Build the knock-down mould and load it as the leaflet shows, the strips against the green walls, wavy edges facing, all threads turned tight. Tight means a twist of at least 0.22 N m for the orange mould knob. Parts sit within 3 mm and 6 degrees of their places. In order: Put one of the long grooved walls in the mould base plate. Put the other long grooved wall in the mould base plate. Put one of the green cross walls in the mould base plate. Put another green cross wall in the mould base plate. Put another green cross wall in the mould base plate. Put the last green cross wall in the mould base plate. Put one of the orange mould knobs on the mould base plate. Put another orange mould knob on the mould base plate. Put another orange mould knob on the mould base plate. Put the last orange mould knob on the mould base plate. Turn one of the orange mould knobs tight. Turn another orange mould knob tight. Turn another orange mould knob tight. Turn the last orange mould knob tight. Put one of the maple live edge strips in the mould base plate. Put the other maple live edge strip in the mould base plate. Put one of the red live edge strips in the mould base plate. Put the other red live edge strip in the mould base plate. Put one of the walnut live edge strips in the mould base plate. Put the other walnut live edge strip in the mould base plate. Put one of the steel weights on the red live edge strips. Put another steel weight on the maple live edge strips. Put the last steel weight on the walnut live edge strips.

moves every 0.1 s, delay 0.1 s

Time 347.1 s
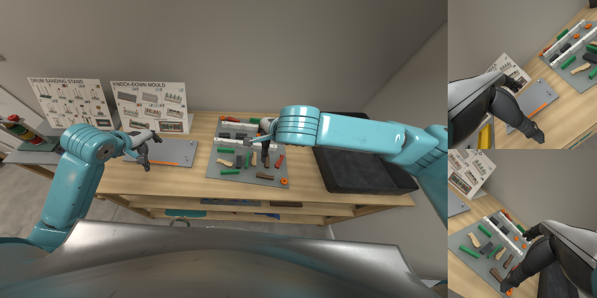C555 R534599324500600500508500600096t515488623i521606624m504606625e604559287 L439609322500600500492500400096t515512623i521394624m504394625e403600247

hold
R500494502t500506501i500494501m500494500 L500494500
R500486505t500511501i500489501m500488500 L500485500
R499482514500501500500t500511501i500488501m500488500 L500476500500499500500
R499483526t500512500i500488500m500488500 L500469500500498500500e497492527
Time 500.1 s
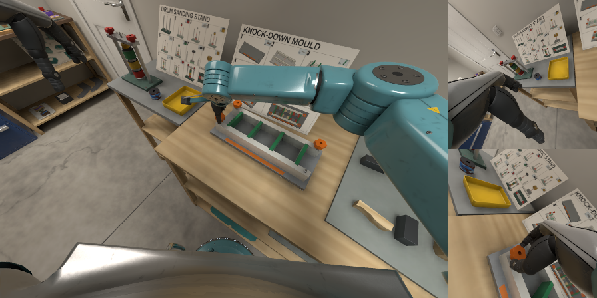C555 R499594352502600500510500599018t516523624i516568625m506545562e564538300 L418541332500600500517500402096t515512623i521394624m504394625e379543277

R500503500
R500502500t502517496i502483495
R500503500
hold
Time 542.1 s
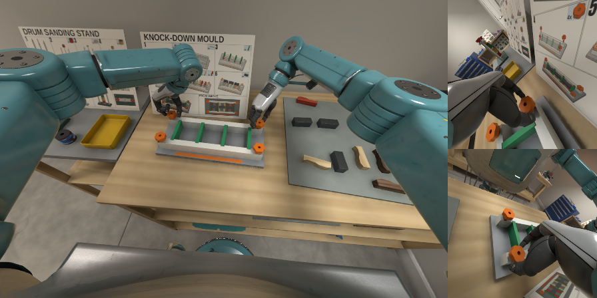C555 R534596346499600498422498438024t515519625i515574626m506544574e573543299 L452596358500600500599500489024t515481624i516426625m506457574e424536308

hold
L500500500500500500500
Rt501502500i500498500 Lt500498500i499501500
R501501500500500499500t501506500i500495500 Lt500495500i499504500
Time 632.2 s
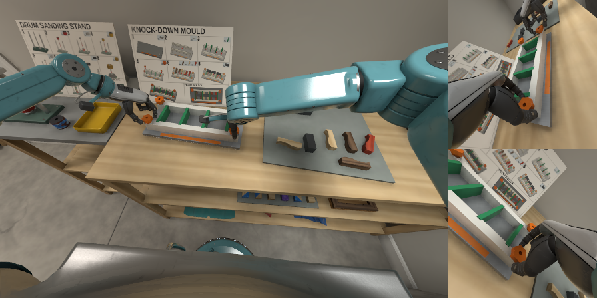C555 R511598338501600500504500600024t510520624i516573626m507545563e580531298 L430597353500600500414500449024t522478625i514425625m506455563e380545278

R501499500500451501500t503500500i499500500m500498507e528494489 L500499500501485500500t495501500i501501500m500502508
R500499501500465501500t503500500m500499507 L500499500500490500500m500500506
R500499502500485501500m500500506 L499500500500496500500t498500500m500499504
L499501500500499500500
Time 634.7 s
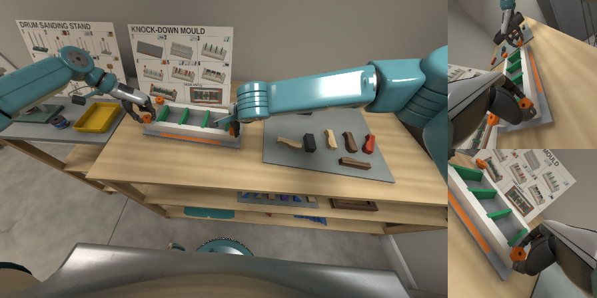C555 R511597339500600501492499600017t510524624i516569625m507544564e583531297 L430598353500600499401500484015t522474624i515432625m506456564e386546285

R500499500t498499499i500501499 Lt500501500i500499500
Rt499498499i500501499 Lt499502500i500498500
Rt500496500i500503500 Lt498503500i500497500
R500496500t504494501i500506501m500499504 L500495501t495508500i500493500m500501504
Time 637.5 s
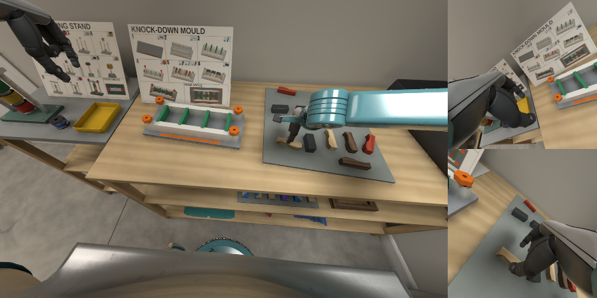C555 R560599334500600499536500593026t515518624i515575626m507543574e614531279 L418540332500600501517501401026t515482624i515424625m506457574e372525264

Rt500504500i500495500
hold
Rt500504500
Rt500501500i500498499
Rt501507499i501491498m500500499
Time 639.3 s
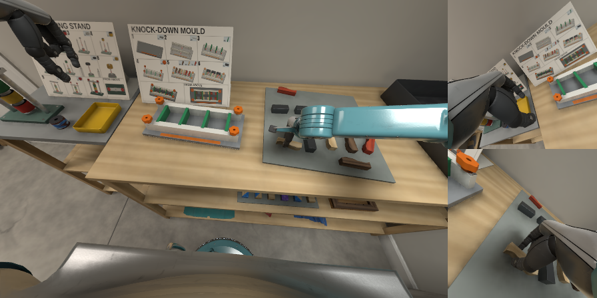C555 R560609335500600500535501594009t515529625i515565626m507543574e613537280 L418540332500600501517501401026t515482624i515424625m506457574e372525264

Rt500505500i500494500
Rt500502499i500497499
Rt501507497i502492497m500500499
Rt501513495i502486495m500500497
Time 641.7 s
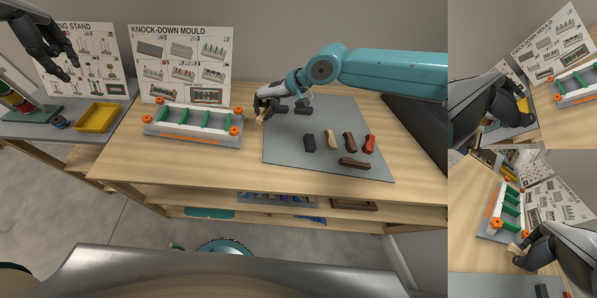C555 R534589348501600500418501557005t515533624i515560626m507545564e607529285 L418540332500600501517501401026t515482624i515424625m506457574e372525264

R486500506501487501500
R494500502
hold
hold
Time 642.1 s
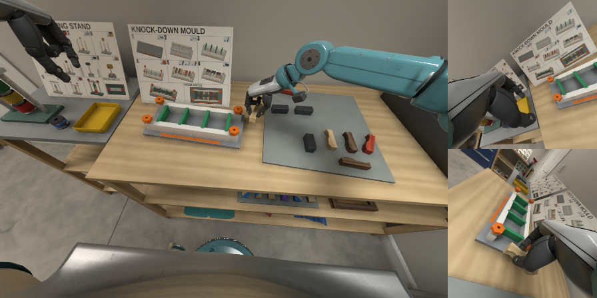C555 R529589350500600500410500544005t515533624i515560626m507545564e600533290 L418540332500600501517501401026t515482624i515424625m506457574e372525264

hold
B501504507
B503511522
B504519539
B505526552
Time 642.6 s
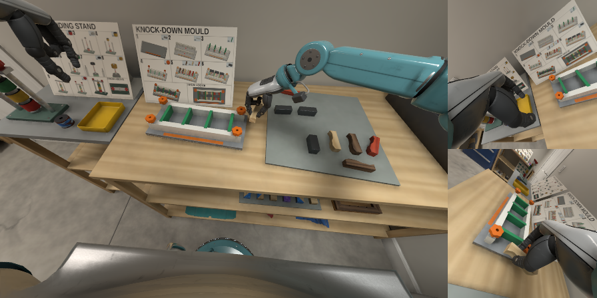C555 R529589350499600501410499544005t515533624i515560626m507545564e600533290 L418540332499600501517501401026t515482624i515424625m506457574e371525265

B505529559
R499500500500500499500 B505528558
B504524549
B503517535
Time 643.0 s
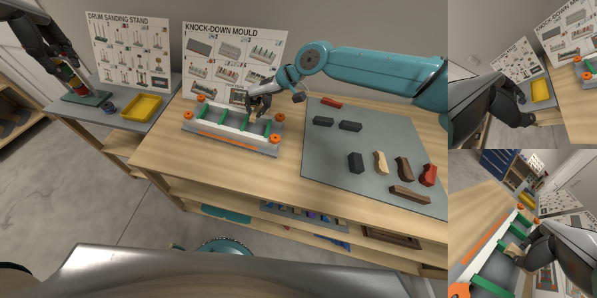C555 R529589350500600500410500544005t515533624i515560626m507545564e600533290 L418540332500600501517501401026t515482624i515424625m506457574e373525264

B501508517
hold
hold
R501500500
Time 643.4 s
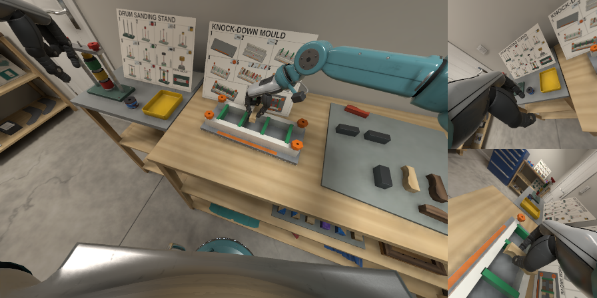C555 R529589350501600500410500544005t515533624i515560626m507545564e600533290 L418540332500600501517501401026t515482624i515424625m506457574e373525264

hold
hold
hold
R500505500
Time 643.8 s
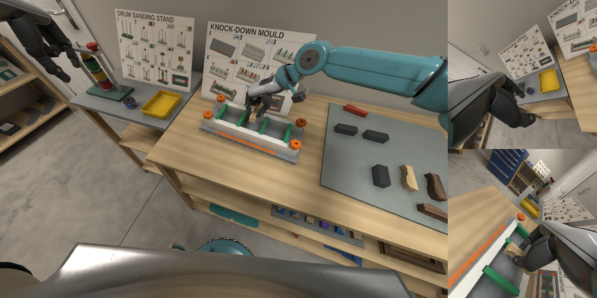C555 R529589350500600500410500544005t515533624i515560626m507545564e600533290 L418540332500600501517501401026t515482624i515424625m506457574e372525264

R499510501
R498513501
R498513501500499500500
R499510500
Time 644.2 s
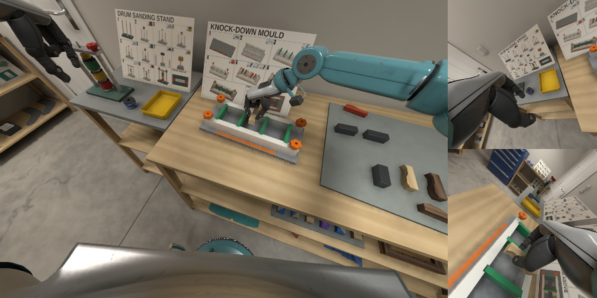C555 R528592350500600500410500544005t515533624i515560626m507545564e600534290 L418540332500600501517501401026t515482624i515424625m506457574e372525264

R500507500
hold
hold
R500500500
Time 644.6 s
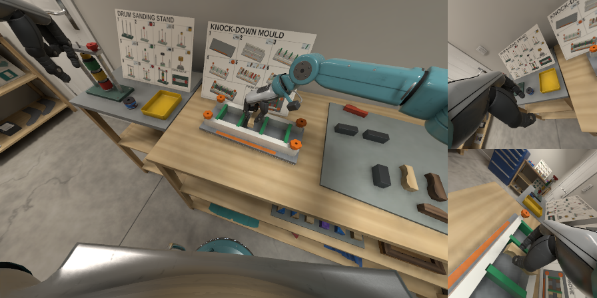C555 R528596350500600500410500543005t515533624i515560626m507545564e599536290 L418540332500600501517501401026t515482624i515424625m506457574e372525264

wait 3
R501499500495502504500
R501499500492503508500
R501502500494503506500
R501506500
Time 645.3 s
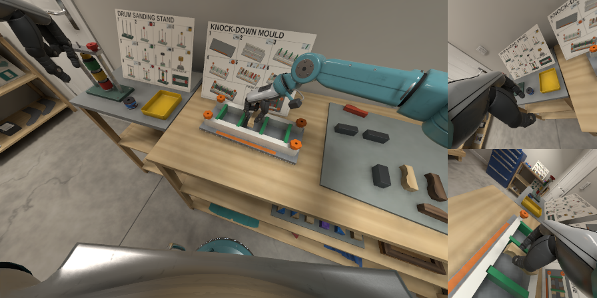C555 R528595350495600494411498545005t515533624i515560626m507545564e599538290 L418540332500600501517501401026t515482624i515424625m506457574e372525264

R501505502
R501504503
R501505502
R500508500
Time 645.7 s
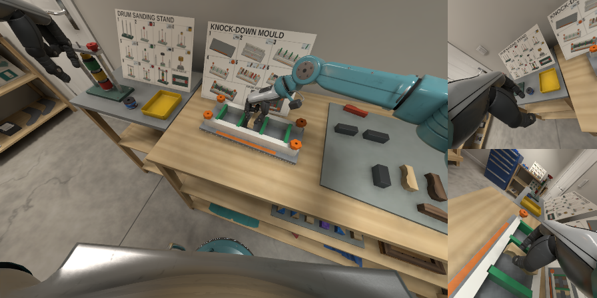C555 R529597351493599493411497546005t515533624i515560626m507545564e599540290 L418540332500600501517501401026t515482624i515424625m506457574e372525264

R499510499503500498500
R499511498506500497500
R499511498507500497500e504496498
R499511497507500497500
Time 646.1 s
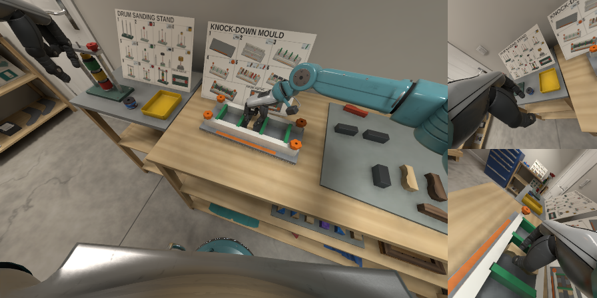C555 R529601350495600497411497546005t515533624i515560626m507545564e599541290 L418540332500600501517501401026t515482624i515424625m506457574e372525264

R499510498
R499509499
R500507500
R500504500
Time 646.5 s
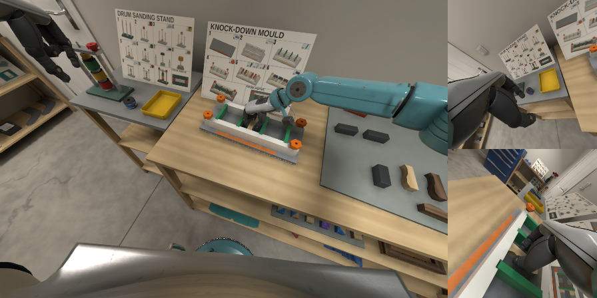C555 R528606350498600503411497546005t515533624i515560626m507545564e600541290 L418540332500600501517501401026t515482624i515424625m506457574e372525264

R500502500
hold
hold
Rt502511497i502488496m500500499
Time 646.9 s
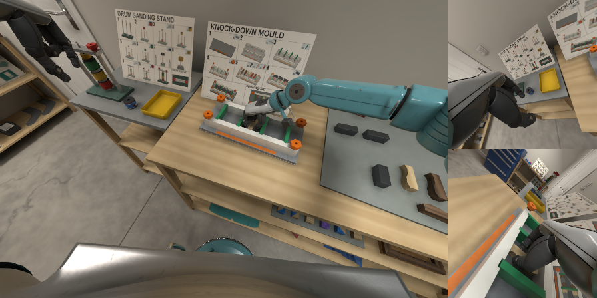C555 R528607350498600503411497546005t515532624i515560626m507545563e600542290 L418540332500600501517501401026t515482624i515424625m506457574e372525264

Rt501504499i501496499
Rt500499500i500501500m500500501
Rt500499500i500501500m500500501
Rt500498500i500502500
Rt500498500i500502500
Rt500498500
Ri499502500m500500501
Rm500498504
Rm500498505
R500499500m500498505
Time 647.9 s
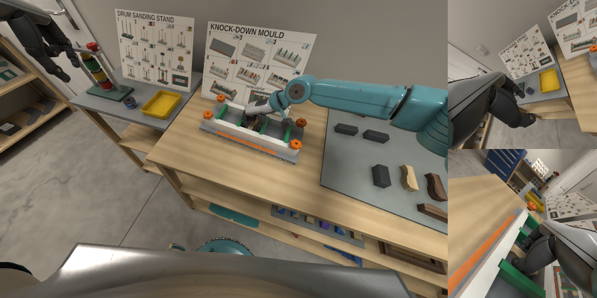C555 R528607350498600503411497546010t515529624i515565626m507544565e600542290 L418540332500600501517501401026t515482624i515424625m506457574e372525264

R500497500m499501506
R500495500
R500492500m499501504
R500489500
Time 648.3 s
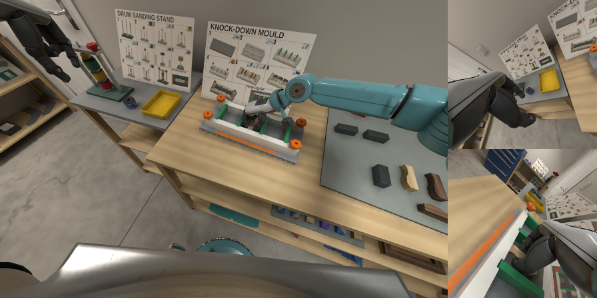C555 R528606350498600503411497546010t515529624i515565626m506543572e600541290 L418540332500600501517501401026t515482624i515424625m506457574e372525264

R500488500m500500501
R500490500500502500500
R502495500500513500500
R504498501500525500500
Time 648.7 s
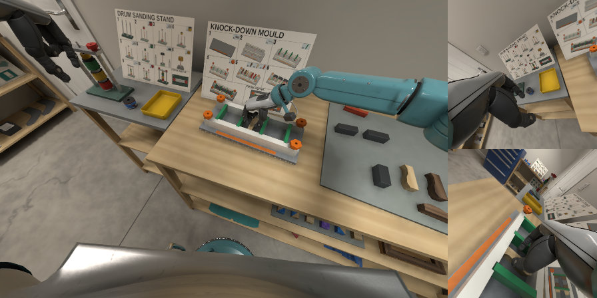C555 R528601350498600503412497547010t515529624i515565626m506543574e601539289 L418540332500600501517501401026t515482624i515424625m506457574e372525264

R504500500499533500500e505492497
R504500500499536501500e503507498
R505500501499538501500e499511500
R505499503499540501500e493507504
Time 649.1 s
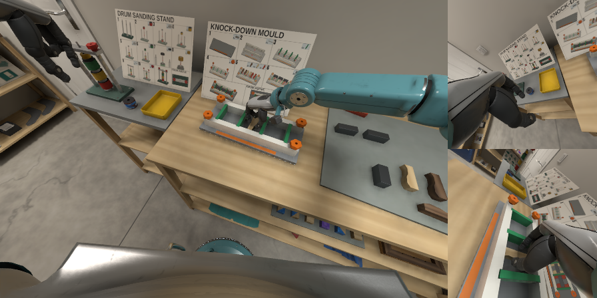C555 R530601350499600502439498580010t515529624i515565626m506543574e603536288 L418540332500600501517501401026t515482624i515424625m506457574e372525264

R505500502499540500500e487505508
R505501502499540500500e483504510
R505500502500540500500e478503512
R505500501500540500500e474503513
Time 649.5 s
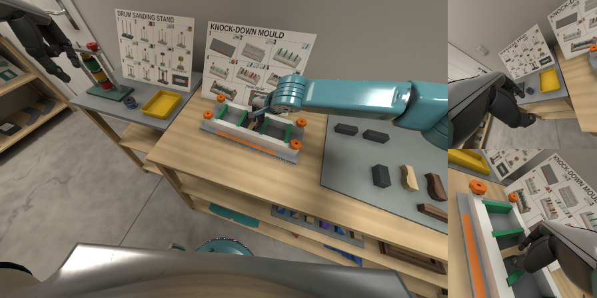C555 R533601351500600501493499600010t515529624i515565626m506543574e598539291 L418540332500600501517501401026t515482624i515424625m506457574e372525264

R505500501499540500500
R505500502498540500500
R504503501498532500500
R502506500499516499500
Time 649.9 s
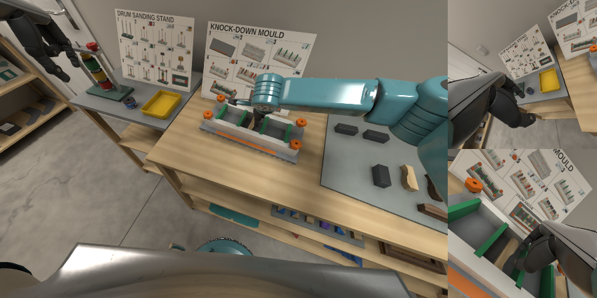C555 R535600352499600501549500587010t515529624i515565626m506543574e587541296 L418540332500600501517501401026t515482624i515424625m506457574e372525264

R501508499
R500509499
R499509500
R499509501
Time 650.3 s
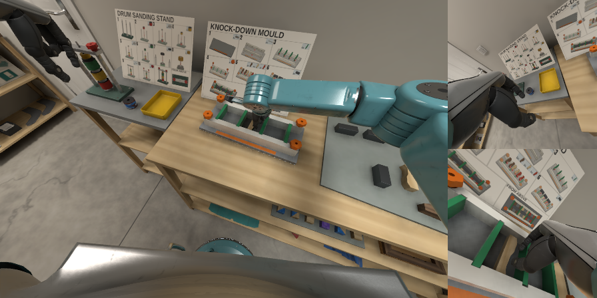C555 R535603351500600500561500579010t515529624i515565626m506543574e584543297 L418540332500600501517501401026t515482624i515424625m506457574e372525264

R496508502
R491505504
R487503506e485499504
R487501506
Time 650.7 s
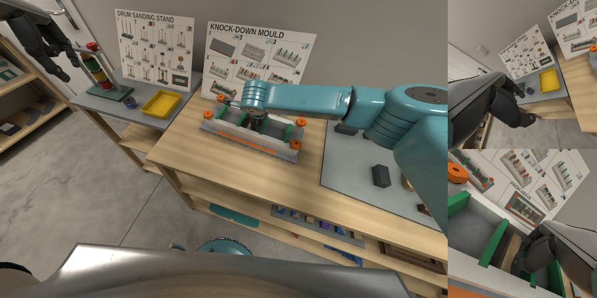C555 R533606352500600500561500579010t515529624i515565626m506543574e581545297 L418540332500600501517501401026t515482624i515424625m506457574e372525264

R489500505
R491500504
R494500503
R496500502
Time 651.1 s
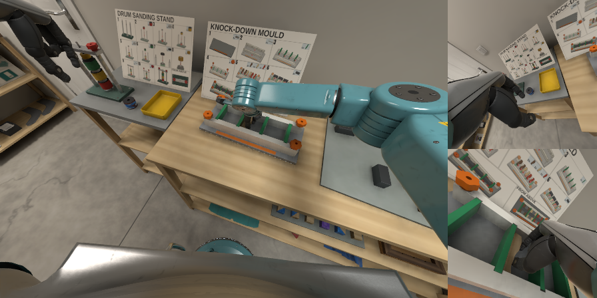C555 R529607355501600500561500579010t515529624i515565626m506543574e576545299 L418540332500600501517501401026t515482624i515424625m506457574e372525264

R500500500
R502499499
R503495499
R503488499
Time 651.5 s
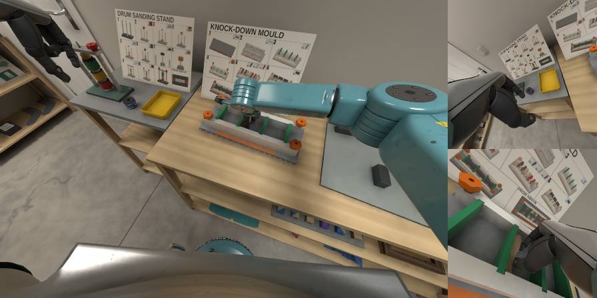C555 R528607355500600500561500579010t515529624i515565626m506543574e576545299 L418540332500600501517501401026t515482624i515424625m506457574e372525264

R502483499e504487500
R501480499e502483501
R501482500e501486501
R500488500
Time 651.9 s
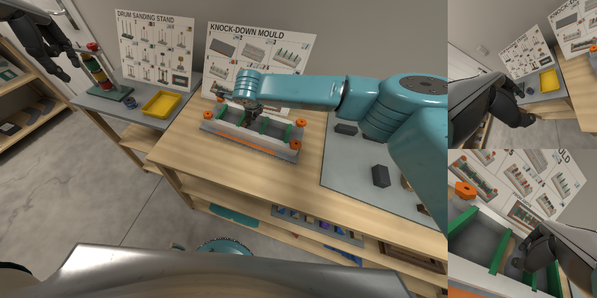C555 R529600354500600500561500579010t515529624i515565626m506543574e577540299 L418540332500600501517501401026t515482624i515424625m506457574e372525264

R500494500
hold
hold
hold
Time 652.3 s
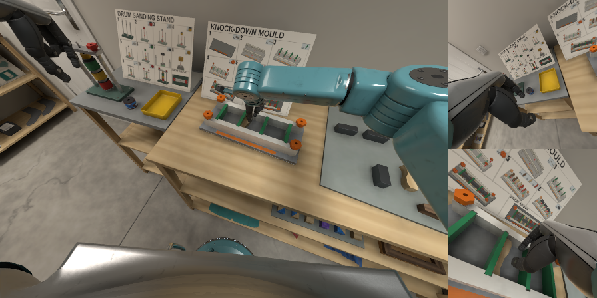C555 R529597354500600500561500579010t515529624i515565626m506543574e577538299 L418540332500600501517501401026t515482624i515424625m506457574e372525264

hold
hold
hold
R501500500
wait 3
R504492498500497500500t500495500i500505499
R510485496500494500500t500491500i500508499
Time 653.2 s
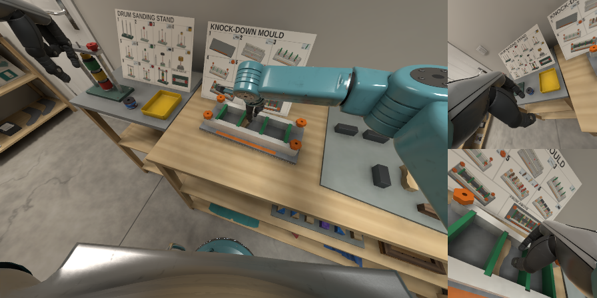C555 R529597354500600500561500579010t515529624i515565626m506543574e578538299 L418540332500600501517501401026t515482624i515424625m506457574e372525264

R519484493500490500500i500507500
R529488489500487500500
R539493486500483500500e553492477
R546497483500479501500e560493468
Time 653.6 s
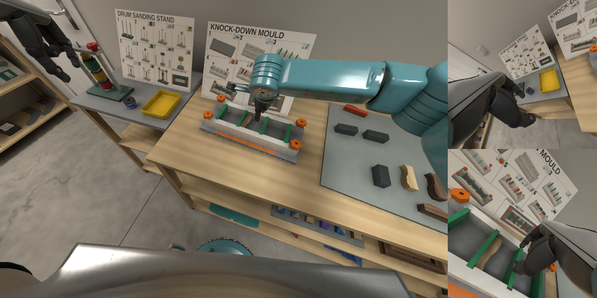C555 R537591351501600500550499587023t515520624i515573625m506543574e589535295 L418540332500600501517501401026t515482624i515424625m506457574e372525264

R553499480500474500500e565496456
R557500479499470500500e565500445
R557500479499468500500e557501439
R556501479500468500500e546501438
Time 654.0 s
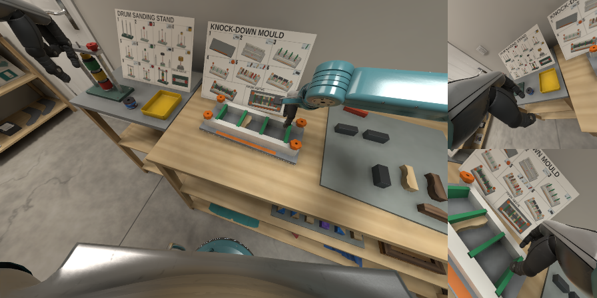C555 R559590343500600501515499599023t515520624i515573626m506543574e616533277 L418540332500600501517501401026t515482624i515424625m506457574e372525264

R553500480500469500500
R550500481499469500500
R549501483499470500500
R548501484500471500500
